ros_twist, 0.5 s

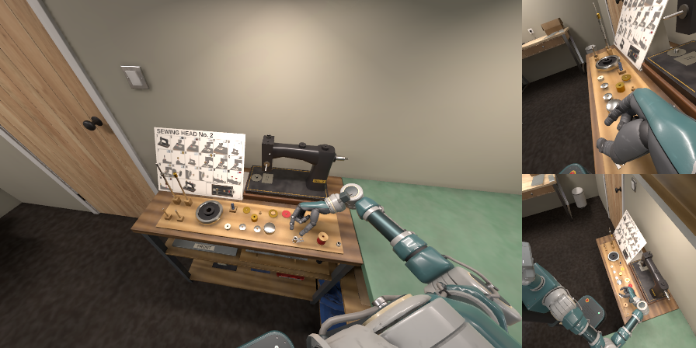R 377 -265 78, -41 68 -60, 86 52 0, 12, tips 15 28 124, 15 65 126, 6 44 74, -10 40 66, -21 39 60. Base. Head -21 44. Camera 129 -35 654, 68 -25 -69, -35 -94 0

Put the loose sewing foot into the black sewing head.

twist: {linear: {x: -0.008, y: 0.001, z: -0.038}, angular: {x: -0.03, y: -0.01, z: 0.03}}
gripper: {position: 0.016}
thumb: {thumb_x: 0.000, thumb_y: 0.000, thumb_z: 0.000}
index: {index_x: 0.000, index_y: 0.000, index_z: 0.000}
middle: {middle_x: 0.000, middle_y: 0.000, middle_z: 0.000}
ring: {ring_x: 0.000, ring_y: 0.000, ring_z: 0.000}
little: {little_x: 0.000, little_y: 0.000, little_z: 0.000}
cmd_vel: {linear: {x: 0.000, y: 0.000}, angular: {z: 0.000}}
head: {pan: 0.00, tilt: 0.00}
